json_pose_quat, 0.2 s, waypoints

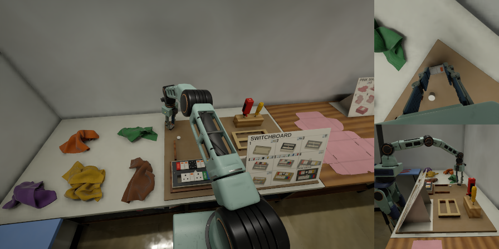R 698 191 60, 6 6 -100, 78 -63 0, 43. Base. Camera 0 129 780, 69 -5 -73, -8 -100 0
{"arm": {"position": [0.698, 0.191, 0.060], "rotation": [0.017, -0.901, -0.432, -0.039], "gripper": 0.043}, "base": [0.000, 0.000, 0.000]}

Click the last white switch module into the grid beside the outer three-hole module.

{"arm": {"position": [0.696, 0.192, 0.062], "gripper": 0.034}}
